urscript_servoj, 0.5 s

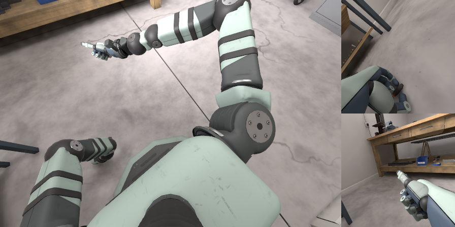R joints 112 45 52 102 -2 6 -9, 596 -64 457, 9 86 -51, 100 -6 7, 0, tips 55 80 67, 19 34 50, 5 31 48, -10 29 45. L joints 69 -8 14 67 49 14 68, 429 225 -3, 1 0 -100, -46 -89 0, 11, tips 14 -23 90, 15 -56 91, 5 -37 62, -8 -34 56. Torso joints 144. Base. Head -40 66. Camera 98 -39 853, 31 -26 -91, -64 -76 0
servoj([1.9555, 0.7784, 0.9106, 1.7860, -0.0271, 0.1105, -0.1603]) # right
rq_move(255) # right
set_thumb([0.055, 0.080, 0.067]) # right
set_index([0.019, 0.034, 0.050]) # right
set_middle([0.005, 0.031, 0.048]) # right
set_ring([-0.010, 0.029, 0.045]) # right
servoj([1.2083, -0.1394, 0.2373, 1.1620, 0.8638, 0.2466, 1.1926]) # left
rq_move(219) # left
set_thumb([0.014, -0.023, 0.090]) # left
set_index([0.015, -0.056, 0.091]) # left
set_middle([0.005, -0.037, 0.062]) # left
set_ring([-0.008, -0.034, 0.056]) # left
set_torso([0.144])
set_base([0.000, 0.000, 0.0000])
set_head([-0.7003, 1.1484])

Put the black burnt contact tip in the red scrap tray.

servoj([1.9569, 0.7782, 0.9106, 1.7864, -0.0254, 0.1104, -0.1597]) # right
set_thumb([0.054, 0.080, 0.067]) # right
set_index([0.020, 0.037, 0.047]) # right
set_middle([0.004, 0.036, 0.045]) # right
set_ring([-0.010, 0.031, 0.041]) # right
servoj([1.2111, -0.1338, 0.2371, 1.1755, 0.8621, 0.2559, 1.1982]) # left
rq_move(239) # left
set_thumb([0.014, -0.027, 0.090]) # left
set_index([0.015, -0.052, 0.091]) # left
set_middle([0.006, -0.037, 0.063]) # left
set_ring([-0.008, -0.033, 0.055]) # left
set_base([0.000, 0.000, 0.0002])
